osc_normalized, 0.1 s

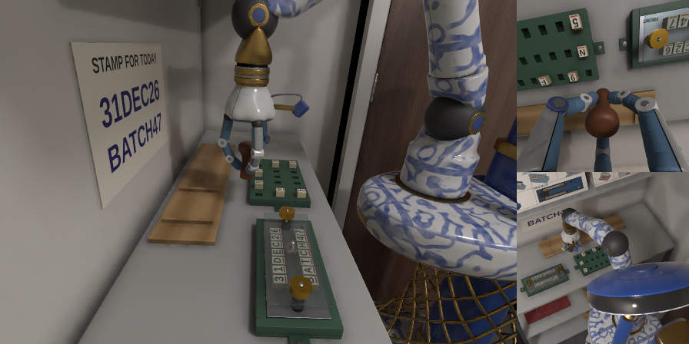R 500 100 97, 1 0 -100, 62 78 0, 16, tips 0 -16 145, 14 8 145, -14 8 145. Base. Camera 492 611 307, -3 -91 -40, -100 0 5

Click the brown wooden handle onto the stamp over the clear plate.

[-0.046, 0.117, 0.006, -0.010, -0.003, 0.117, 0.98, 0.000, 0.000, 0.000, 0.000, 0.000, 0.000, 0.000, 0.000, 0.000, 0.000, 0.000, 0.000]
